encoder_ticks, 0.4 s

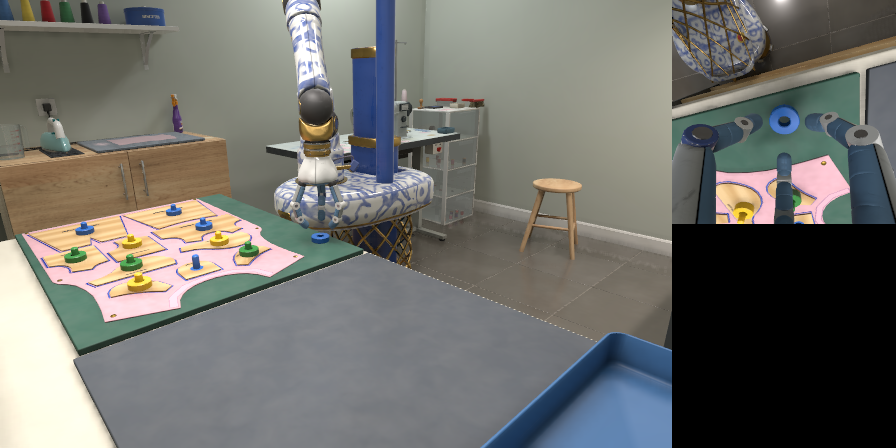R joints -35 20 18 123 -10 39 15, 296 289 63, 1 0 -100, 71 71 0, 53, tips 0 -35 146, 30 17 147, -30 17 147. Torso joints 478. Base. Camera 910 1082 386, -61 -73 -32, -76 65 -3
1650,2271,2255,3445,1933,2489,2219,53,0,-35,146,30,17,147,-30,17,147,478,0,0,2048

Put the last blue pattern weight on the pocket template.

1643,2302,2245,3451,1918,2455,2231,52,0,-34,146,29,17,147,-28,16,147,478,0,0,2048
